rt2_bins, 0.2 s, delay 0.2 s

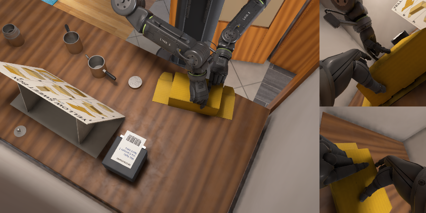R 447 131 854, -16 -13 -98, 78 59 -21, 58, tips 12 -10 102, 13 84 105, 5 37 62, -8 34 55, -18 33 50. L 387 163 851, 65 1 -76, -76 -1 -65, 58, tips 13 7 103, 13 -89 104, 5 -37 62, -9 -34 55, -18 -33 50. Base. Camera 934 124 1758, -40 -11 -91, -33 94 3

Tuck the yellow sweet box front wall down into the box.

0 128 128 128 128 128 128 82 128 128 128 128 128 128 128 128 128 128 128 128 128 128 128 128 128 128 128 128 128 75 128 128 128 128 128 128 128 128 128 128 128 128 128 128 128 128 128 128
